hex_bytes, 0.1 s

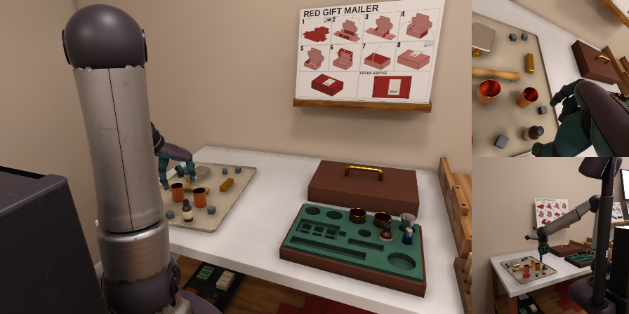R -187 392 782, 0 100 1, 83 -1 55, 43, tips 15 7 124, 15 87 125, 6 43 74, -10 40 66, -21 39 59. Base. Camera 521, -3 39 92, 100 7 0

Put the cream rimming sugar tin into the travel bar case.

8E77578408008008008DB800800800800800800800800800800800800800800800800800800
